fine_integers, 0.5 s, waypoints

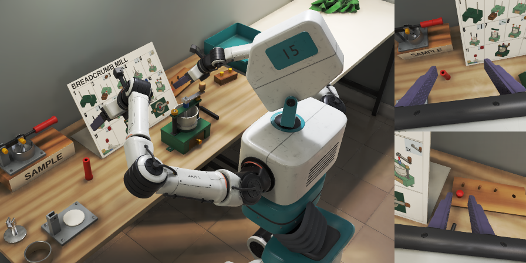R 715 -217 76, 69 12 -72, 18 -98 0, 35. L 562 285 252, 64 -3 -76, -5 -100 0, 102. Base. Camera -457 1040 1231, 50 -59 -64, -75 -66 2
71471,-21720,7591,-28428,-2599,-11524,3473,56221,28510,25235,29343,-704,10742,10223,0,0,0

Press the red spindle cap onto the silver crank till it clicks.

75853,-20853,3044,-28412,-2414,-11524,3473,56217,28513,25258,29343,-704,10744,10223,4,9,1
